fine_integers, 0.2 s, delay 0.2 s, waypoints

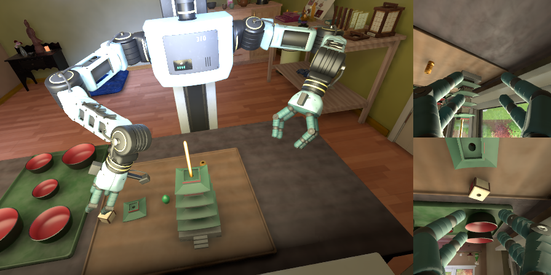R 544 -319 101, 4 -61 -79, 100 7 -1, 45, tips 18 -31 131, 19 30 131, -19 30 131, -19 -30 131. L 499 219 169, 35 -51 -79, 82 57 0, 52, tips 18 34 131, 19 -34 131, -19 -34 131, -19 34 131. Base. Camera 943 -47 567, -78 6 -62, 14 99 -8
54395,-31862,10133,17647,18996,-6137,4455,1820,-3054,13093,1857,3022,13096,-1857,3047,13100,-1857,-3031,13122,49887,21885,16933,11692,22378,-4087,5178,1846,3396,13103,1857,-3401,13132,-1857,-3364,13072,-1857,3366,13083,0,0,0

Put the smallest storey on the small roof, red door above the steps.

54328,-31800,8970,21077,15989,-7295,4436,1865,-3070,13105,1857,3020,13102,-1857,3080,13126,-1857,-2958,13123,49947,21896,16862,11729,22378,-4104,5127,1846,3387,13105,1857,-3365,13129,-1857,-3360,13071,-1857,3404,13069,-12,-47,-4
